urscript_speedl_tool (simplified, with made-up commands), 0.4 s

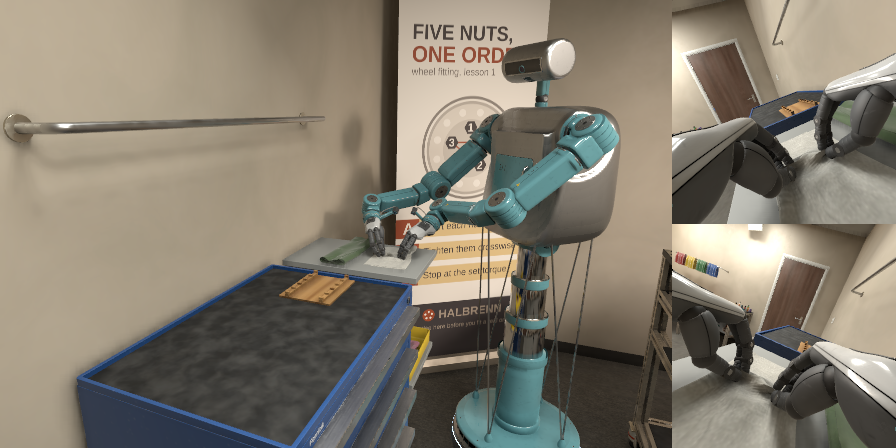R 152 464 1432, 26 86 -44, -38 -33 -86, 0, tips 17 42 122, 21 56 124, 4 58 124. L 217 464 1404, -50 86 -8, 38 30 87, 0, tips 16 -43 121, 20 -56 124, 4 -56 123. Base. Camera 1439, 0 24 97, 100 1 0

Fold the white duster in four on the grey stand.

right: speedl(in_tool([-0.001, 0.006, 0.005, -0.01, 0.00, -0.01]), a=5)
right: rq_move(255)
right: set_thumb([0.003, 0.028, -0.014])
right: set_index([0.000, -0.019, -0.008])
right: set_middle([0.002, -0.010, -0.005])
left: speedl(in_tool([0.000, -0.004, 0.002, 0.05, 0.00, 0.02]), a=5)
left: rq_move(255)
left: set_thumb([0.002, -0.002, 0.001])
left: set_index([0.001, 0.005, -0.001])
left: set_middle([0.002, 0.003, 0.000])
set_base([0.000, 0.000, 0.000])
